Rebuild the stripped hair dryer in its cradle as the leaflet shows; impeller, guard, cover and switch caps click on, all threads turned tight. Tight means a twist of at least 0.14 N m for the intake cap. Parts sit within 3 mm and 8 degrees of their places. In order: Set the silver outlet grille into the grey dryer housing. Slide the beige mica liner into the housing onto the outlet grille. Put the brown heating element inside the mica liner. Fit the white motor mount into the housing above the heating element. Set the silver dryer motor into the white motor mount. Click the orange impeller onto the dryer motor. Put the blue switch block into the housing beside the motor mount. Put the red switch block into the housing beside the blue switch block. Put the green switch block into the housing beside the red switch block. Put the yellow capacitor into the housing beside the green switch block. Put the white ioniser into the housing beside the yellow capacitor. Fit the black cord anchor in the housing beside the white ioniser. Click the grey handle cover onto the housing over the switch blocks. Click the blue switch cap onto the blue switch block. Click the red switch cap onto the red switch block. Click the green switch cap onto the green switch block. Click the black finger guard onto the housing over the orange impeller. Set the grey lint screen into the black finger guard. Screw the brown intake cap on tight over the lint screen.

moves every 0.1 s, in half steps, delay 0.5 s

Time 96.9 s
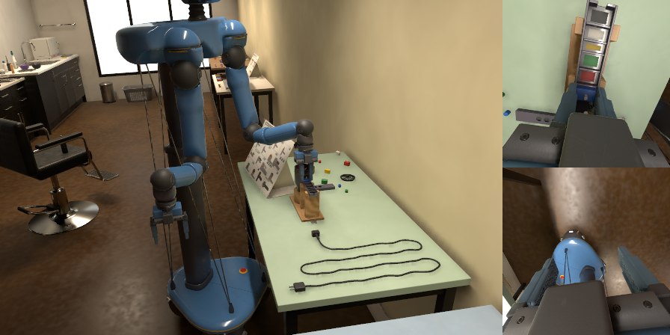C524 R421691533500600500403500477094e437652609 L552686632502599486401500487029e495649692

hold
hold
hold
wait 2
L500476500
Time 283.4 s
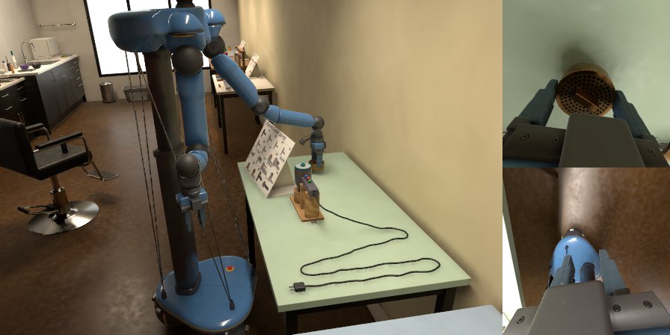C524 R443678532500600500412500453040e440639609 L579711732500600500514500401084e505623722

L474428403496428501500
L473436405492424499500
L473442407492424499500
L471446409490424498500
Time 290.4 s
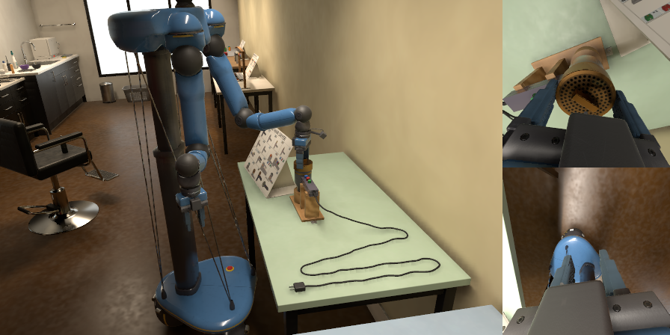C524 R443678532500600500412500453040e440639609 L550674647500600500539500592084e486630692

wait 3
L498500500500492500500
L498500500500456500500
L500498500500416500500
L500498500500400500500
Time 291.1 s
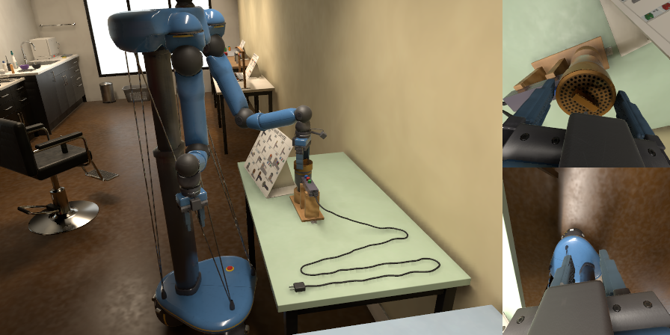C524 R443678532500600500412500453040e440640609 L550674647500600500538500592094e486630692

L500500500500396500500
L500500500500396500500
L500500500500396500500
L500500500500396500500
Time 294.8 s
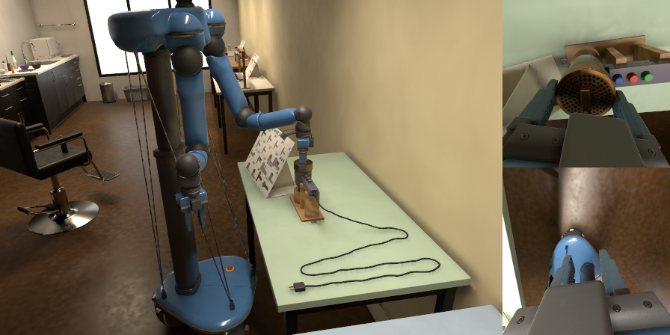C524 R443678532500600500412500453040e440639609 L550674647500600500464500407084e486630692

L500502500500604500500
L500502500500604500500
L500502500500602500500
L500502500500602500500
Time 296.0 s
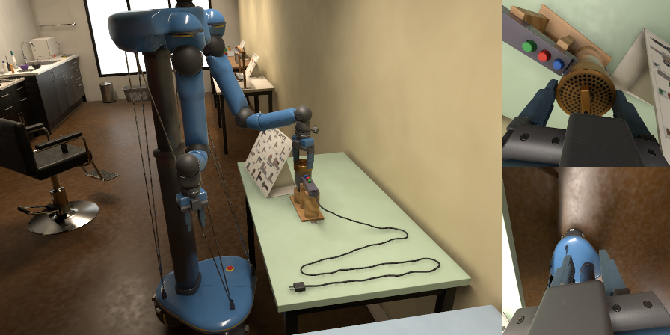C524 R443678532500600500412500453040e440639609 L550675647500600500463500593084e486630692

hold
hold
L498500500500504500510
hold
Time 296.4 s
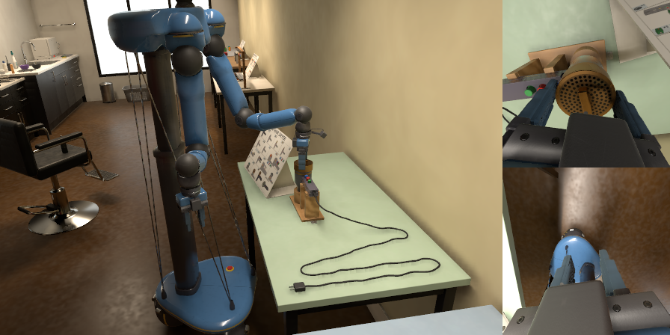C524 R443678532500600500412500453040e440640609 L550675647500600500534500594085e486630692

hold
hold
hold
hold
L500468500
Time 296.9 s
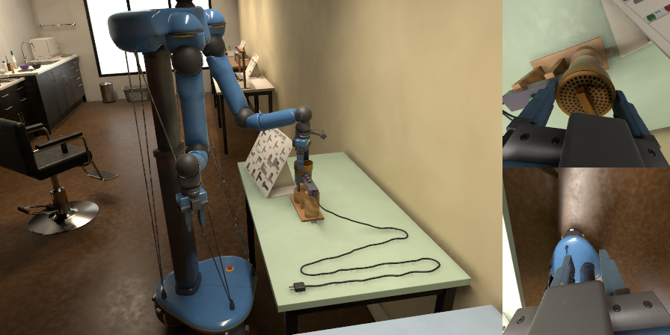C524 R443678532500600500412500453040e440639609 L550675647500600500537500593085e486630692

L504440503498498498500
L513446517493484495500
L523468537489464494500
L530480555487444495500
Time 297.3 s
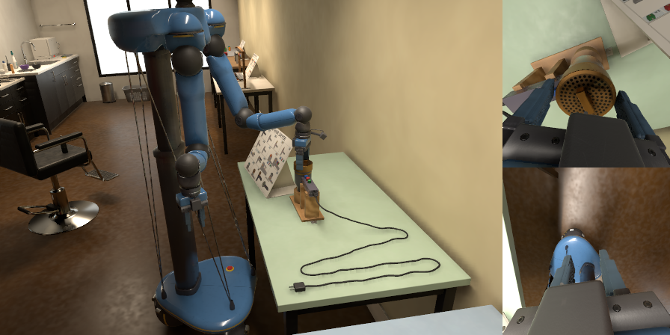C524 R443678532500600500412500453040e440639609 L550675647500600500538500593094e486630692

L532484565486432497500
L528488564486428499500
L525488562486426499500
L521488559486424499500
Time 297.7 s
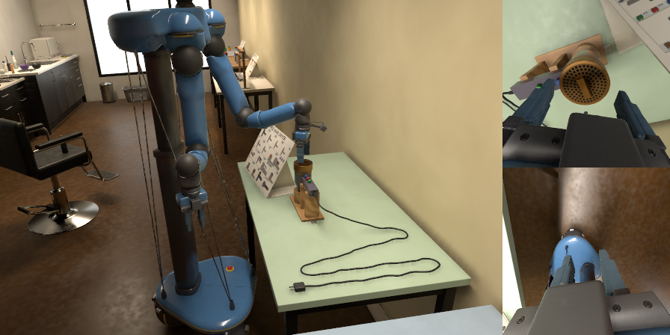C524 R443679532500600500412500453040e440639609 L551666648502600498533502594094e487630693

L522486557488424498500
L521486559491424496500
L521486563491424496500
L519486571493426497500
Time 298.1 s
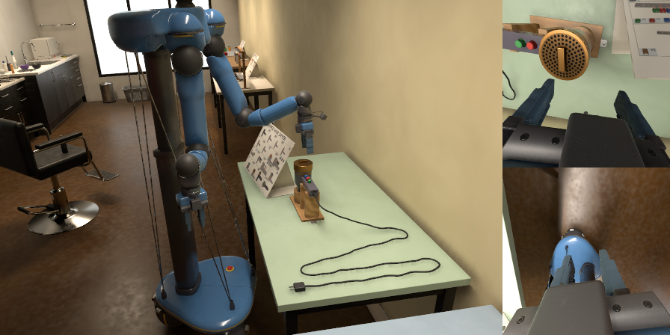C524 R443678532500600500412500453040e440639609 L558662661508599489485512598094e486632700

L518484575494428497500
L517484570498440500500
L513488560499456504500
L508494534501476504500
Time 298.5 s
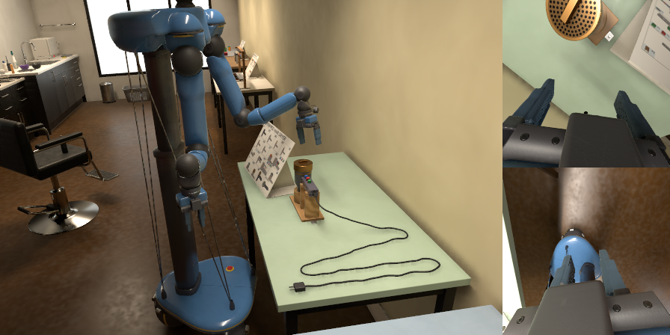C524 R443678532500600500412500453040e440639609 L563658676518597487429522567094e483634707

L502498511
hold
hold
hold
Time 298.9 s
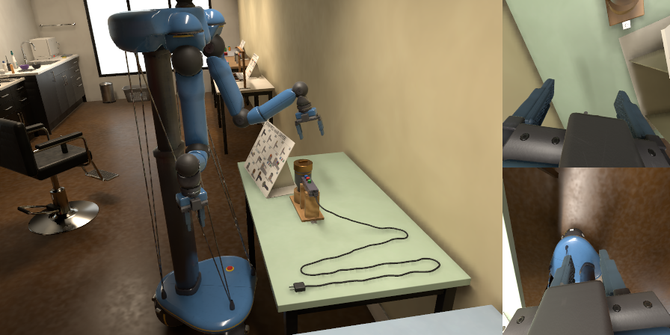C524 R443678532500600500412500453040e440639609 L567655692524597494406525524094e483634710

hold
hold
hold
hold
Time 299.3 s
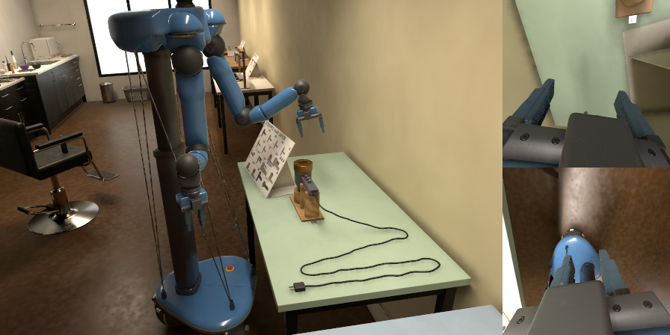C524 R443678532500600500412500453040e440639609 L568655695523597496404523517094e484634710

hold
hold
hold
hold
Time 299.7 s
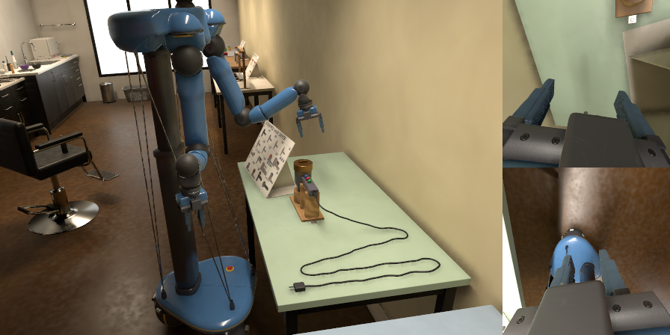C524 R443678532500600500412500453040e440639609 L568655695523597496404523518094e484634710

hold
hold
hold
hold
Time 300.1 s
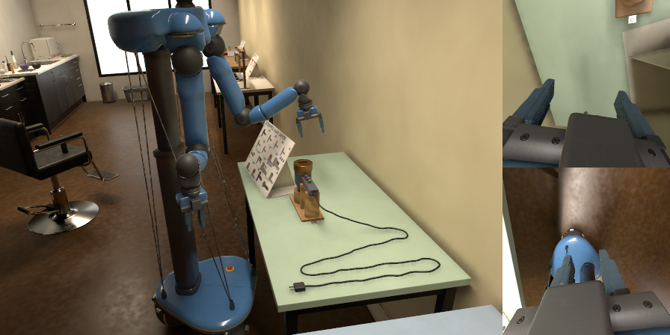C524 R443678532500600500412500453040e440639609 L568655695523597496404523518094e484634710

done
